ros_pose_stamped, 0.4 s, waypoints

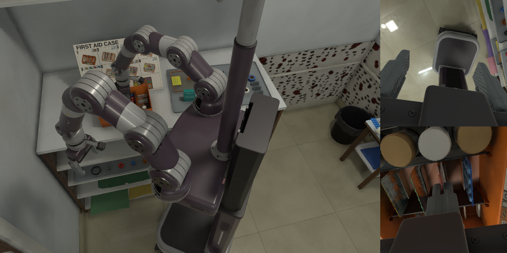R 520 -272 71, 0 0 -100, 57 -82 1, 3. L 419 179 212, 0 0 -100, 0 -100 0, 94. Base. Camera -130 559 1168, 20 -57 -80, -93 -36 2
right_pose: {position: {x: 0.5196, y: -0.2720, z: 0.0710}, orientation: {x: 0.954, y: 0.300, z: 0.001, w: 0.002}}
right_gripper: {position: 0.0030}
left_pose: {position: {x: 0.4194, y: 0.1794, z: 0.2119}, orientation: {x: -1.000, y: 0.000, z: 0.001, w: 0.001}}
left_gripper: {position: 0.0940}
base: {forward: 0.0000, left: 0.0000, turn_left: 0.000}

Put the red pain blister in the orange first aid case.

right_pose: {position: {x: 0.5198, y: -0.2725, z: 0.0605}, orientation: {x: 0.954, y: 0.300, z: 0.002, w: 0.003}}
right_gripper: {position: 0.0000}
left_pose: {position: {x: 0.4192, y: 0.1793, z: 0.2119}, orientation: {x: -1.000, y: 0.000, z: 0.001, w: 0.001}}
base: {forward: 0.0001, left: 0.0000, turn_left: 0.000}
